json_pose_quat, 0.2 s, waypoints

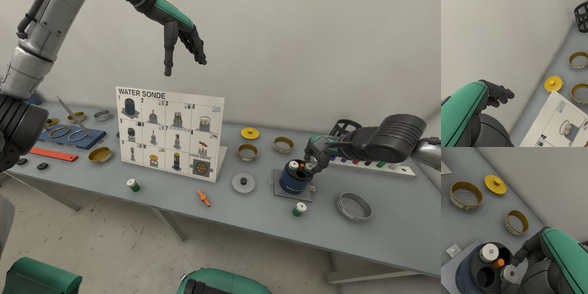R 474 -175 119, -3 -1 -100, 97 25 -3, 11, tips 15 28 125, 15 63 125, 7 45 62, -10 43 56, -22 42 51. L 549 209 362, 0 0 -100, -87 50 0, 96, tips 15 12 123, 21 -106 124, 4 -106 125, -13 -107 122, -28 -104 102. Base. Head 13 38. Camera 142 19 491, 68 18 -71, 22 -97 -3
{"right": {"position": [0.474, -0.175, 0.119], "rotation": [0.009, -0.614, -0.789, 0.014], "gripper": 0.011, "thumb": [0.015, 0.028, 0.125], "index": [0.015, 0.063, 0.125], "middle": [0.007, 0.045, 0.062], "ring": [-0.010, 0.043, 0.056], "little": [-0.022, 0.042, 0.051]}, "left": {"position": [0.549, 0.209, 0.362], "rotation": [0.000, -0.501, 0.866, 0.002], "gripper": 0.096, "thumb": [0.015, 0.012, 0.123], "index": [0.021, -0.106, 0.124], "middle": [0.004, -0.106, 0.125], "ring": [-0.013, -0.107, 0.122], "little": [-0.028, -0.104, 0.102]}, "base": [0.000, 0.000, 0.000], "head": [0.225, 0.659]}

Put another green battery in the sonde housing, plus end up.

{"right": {"position": [0.474, -0.175, 0.117], "rotation": [0.009, -0.614, -0.789, 0.013], "gripper": 0.000, "thumb": [0.016, 0.045, 0.120], "index": [0.018, 0.048, 0.120], "ring": [-0.010, 0.044, 0.055]}, "left": {"gripper": 0.077, "index": [0.016, -0.106, 0.124], "middle": [0.005, -0.049, 0.098], "ring": [-0.012, -0.055, 0.109], "little": [-0.025, -0.067, 0.108]}}
